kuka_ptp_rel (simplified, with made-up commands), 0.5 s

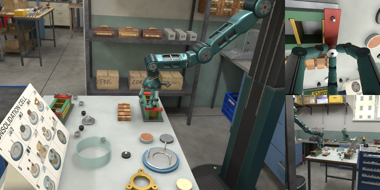R joints 6 41 46 -24 -101 -59, 577 -73 934, 14 16 -98, 62 76 22, 21, tips 0 -19 151, 15 9 151, -17 10 151. Torso joints 824. Base. Camera 1035 1017 1538, -33 -85 -42, -94 33 7

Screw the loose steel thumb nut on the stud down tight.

PTP_REL {A1 2.22, A2 2.59, A3 -5.15, A4 26.71, A5 -8.14, A6 63.22}
GRIP(6.4)
SET_thumb({thumb_x 0.0, thumb_y -1.8, thumb_z 0.9})
SET_index({index_x 1.3, index_y 1.2, index_z 1.2})
SET_middle({middle_x -1.0, middle_y 0.5, middle_z 0.6})
